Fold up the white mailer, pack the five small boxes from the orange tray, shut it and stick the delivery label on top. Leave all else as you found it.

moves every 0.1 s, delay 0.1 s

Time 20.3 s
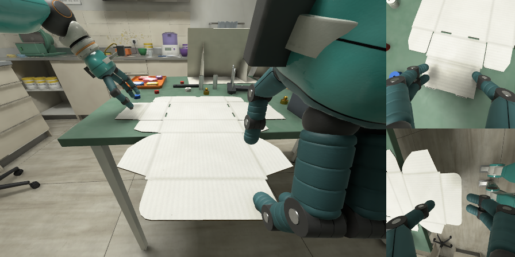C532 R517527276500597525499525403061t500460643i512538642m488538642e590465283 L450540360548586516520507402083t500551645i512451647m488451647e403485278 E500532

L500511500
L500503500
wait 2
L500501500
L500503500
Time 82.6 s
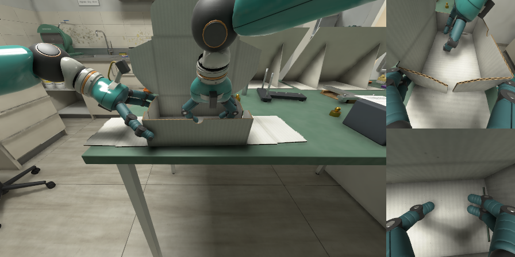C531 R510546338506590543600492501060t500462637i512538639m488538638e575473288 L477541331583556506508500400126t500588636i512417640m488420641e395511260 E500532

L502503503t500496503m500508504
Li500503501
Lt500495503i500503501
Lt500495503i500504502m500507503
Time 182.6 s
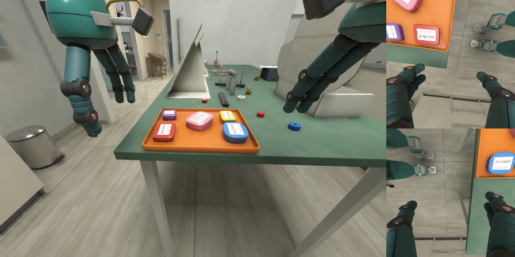C532 R541521285500600500501500600126t500425645i512574647m488574647e614477267 L467523307498600501505501400097t500559646i512445647m488445647e399476277 E500532

L517505546501499499500t500493500i500511500m500511500
L518505546t500492500i500511500m500511500
L518505546501499499500t500491500i500511500m500512500
L517505544t500491500i500505500m500505500
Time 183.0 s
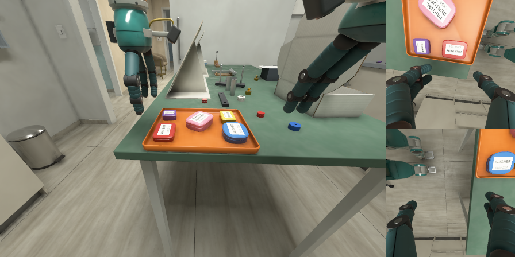C532 R541521285500600500501500600126t500425645i512574647m488574647e614477267 L475526326499600500506500400077t500552646i512458647m488458647e414477284 E500532

L514504536t500491500i500505500m500505500
L510503527501500499500t500492500i500504500m500504500
L506501515t500490500
L502500505t500495499i500505499m500505499
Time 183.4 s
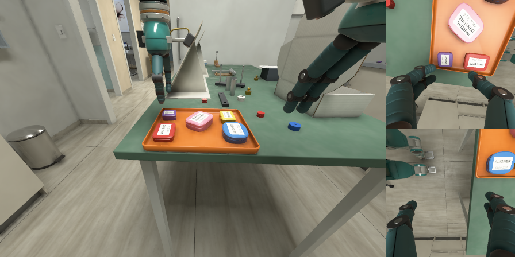C532 R541521285500600500501500600126t500425645i512574647m488574647e614477267 L481527342500600499507499400059t500541646i512464647m488465647e429475288 E500532

Li500502500m500501500
Lt500495499i500504499m500504499
Lt500498500i500499500m500499500
Li500499500
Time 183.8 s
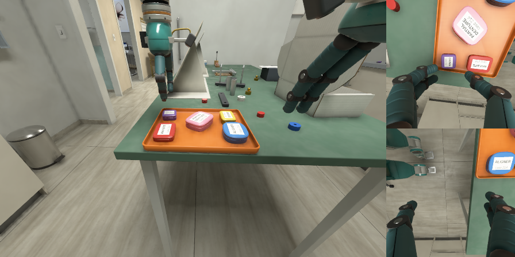C532 R541521285500600500501500600126t500425645i512574647m488574647e614477267 L481528343500600500506500400050t500535645i512468647m488468647e431475288 E500532

hold
L500499501
hold
hold
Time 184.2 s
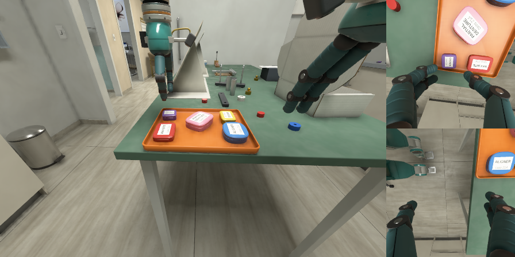C532 R541521285500600500501500600126t500425645i512574647m488574647e614477267 L481527344500600500507500400049t500534645i512468646m488467646e431475288 E500532

hold
L501511500
L503521500500499500500
L503525499e504509499
L502523500e503507499
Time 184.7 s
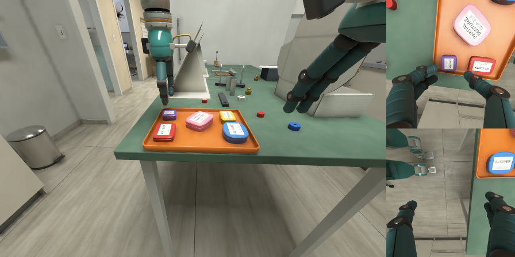C532 R541521285500600500501500600126t500425645i512574647m488574647e614477267 L482532344500600500507500400049t500534645i512467646m488467646e432477288 E500532

L501519500e503508499
L500515499e502508500
L500507500500500500500e500504500
hold
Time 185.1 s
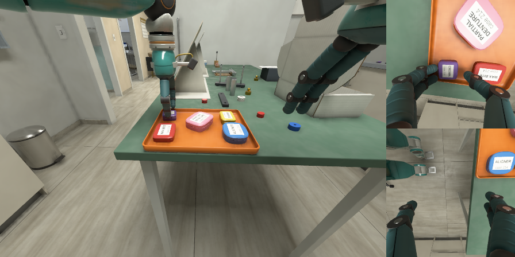C532 R541521285500600500501500600126t500425645i512574647m488574647e614477267 L482540344500600500508500400049t500534645i512467646m488467646e433481287 E500532

hold
hold
hold
hold
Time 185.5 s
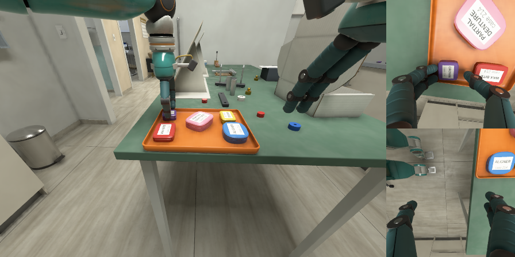C532 R541521285500600500501500600126t500425645i512574647m488574647e614477267 L482541344500600500508500400049t500534645i512467646m488467646e433481288 E500532

L500501500
L500503500
L500505500
L500506500
L500506500
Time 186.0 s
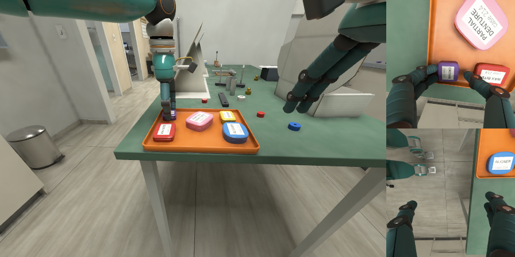C532 R541521285500600500501500600126t500425645i512574647m488574647e614477267 L482542344500600500508500400049t500534645i512467646m488467646e433482287 E500532

L500506500
L500506501
L499506501
L499506500
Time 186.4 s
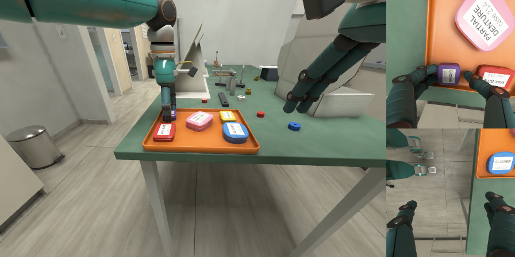C532 R541521285500600500501500600126t500425645i512574647m488574647e614477267 L483545344500600500508500400049t500534645i512468646m488467646e433483287 E500532

L500507500
L500500500
Li500497500
Li500497501
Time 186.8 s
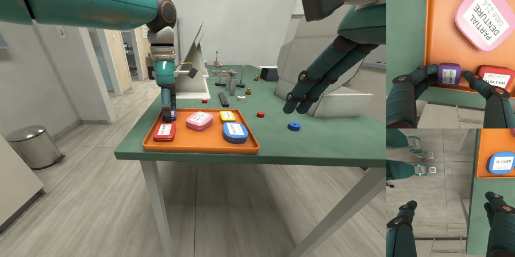C532 R541521285500600500501500600126t500425645i512574647m488574647e614477267 L482545344500600500508500400049t500534645i512469646m488467646e433483287 E500532

hold
Lm500500501
Li500497501
Lt500495500i500504500m500505500
Li500505500
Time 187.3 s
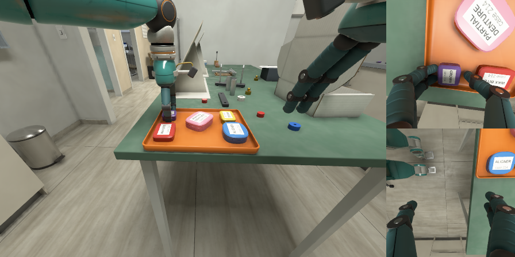C532 R541521285500600500501500600126t500425645i512574647m488574647e614477267 L482545344500600500508500400049t500534645i512468647m488467647e433483287 E500532

Lt500495500i500505500m500506500
Lt500495500i500505500m500505500
Lt500495500i500505500m500505500
Lt500499500i500501500m500501500
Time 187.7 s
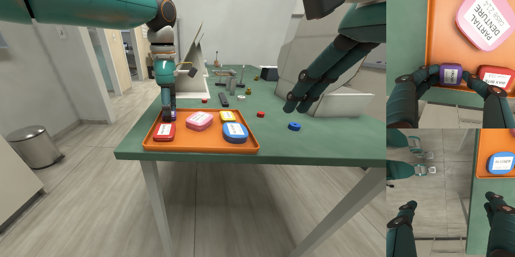C532 R541521285500600500501500600126t500425645i512574647m488574647e614477267 L482545344500600500508500400039t500529646i512472647m488472647e433483287 E500532

Lt500496499i500504499m500504499
Lt500492497i500507498m500507498
Lt500488497i500509498m500509498
Lt500489497
Lt500489497i500509498m500509498
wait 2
L500487500
L500474499
L500468493
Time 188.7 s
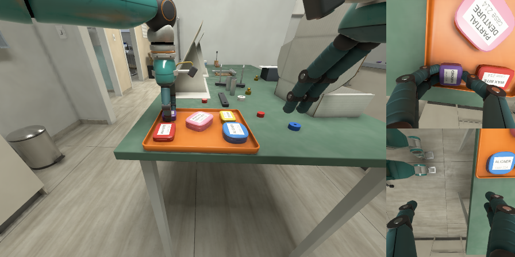C532 R541521285500600500501500600126t500425645i512574647m488574647e614477267 L483543344500600500508500400037t500527645i512473647m488473647e433482287 E500532

L500472483500502500500
L500481472500503500500
L501489462499504500500
L500494461499504500500
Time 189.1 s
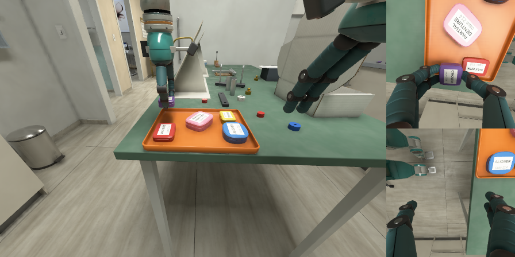C532 R541521285500600500501500600126t500425645i512574647m488574647e614477267 L483531337500600501505501400037t500527645i512473647m488473647e426478287 E500532

L500494466499503500500e482499495
L500497480
L501499494
hold
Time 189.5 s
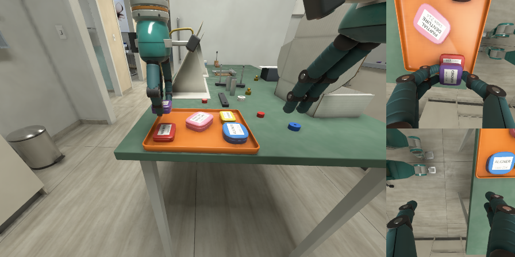C532 R541521285500600501501499600126t500425645i512574647m488574647e614477267 L483529323500600501501501400037t500527645i512473647m488473647e418479285 E500532

hold
hold
hold
L500512499500501500500
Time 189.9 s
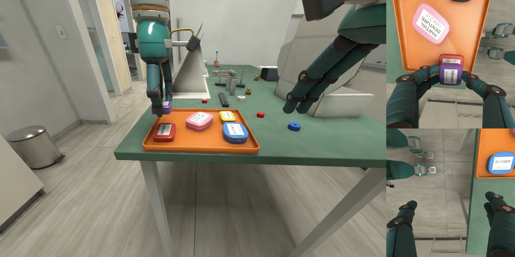C532 R541521285500600500501500600126t500425645i512574647m488574647e614477267 L483529323500600500501500400037t500527645i512473647m488473647e418479285 E500532

L500523498
L499525498
L500519499
L500515500
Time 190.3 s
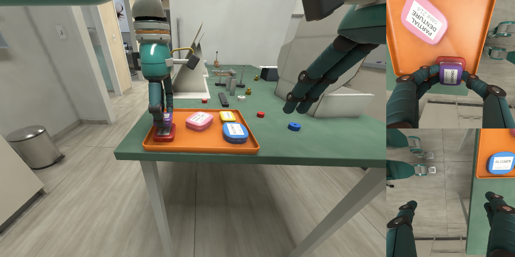C532 R541521285500600500501500600126t500425645i512574647m488574647e614477267 L482538322500600500500500400037t500527645i512473647m488473647e418483284 E500532

L500510500
L500506500
hold
hold
